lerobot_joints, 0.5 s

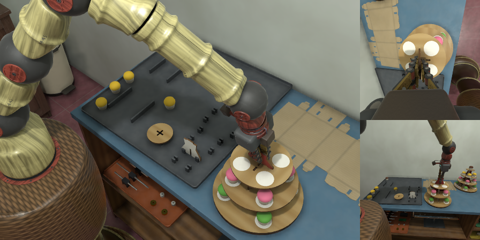R joints 56 35 -5 104 22 39 16, 446 -501 1011, 27 0 -96, -96 -2 -27, 4. Torso joints 251. Base. Camera -144 -846 1899, 45 50 -74, 68 -73 -7
{"j1.pos": 56.0, "j2.pos": 35.0, "j3.pos": -5.0, "j4.pos": 104.3, "j5.pos": 21.6, "j6.pos": 38.7, "j7.pos": 16.4, "grip.pos": 3, "t1.pos": 251.4, "forward.pos": 0.0, "left.pos": 0.0, "turn_left.pos": 0.0}

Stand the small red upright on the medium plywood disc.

{"j1.pos": 52.7, "j2.pos": 37.7, "j3.pos": -6.1, "j4.pos": 99.7, "j5.pos": 8.8, "j6.pos": 44.4, "j7.pos": 29.9, "grip.pos": 0, "t1.pos": 251.3, "forward.pos": 0.1, "left.pos": 0.0, "turn_left.pos": 0.0}
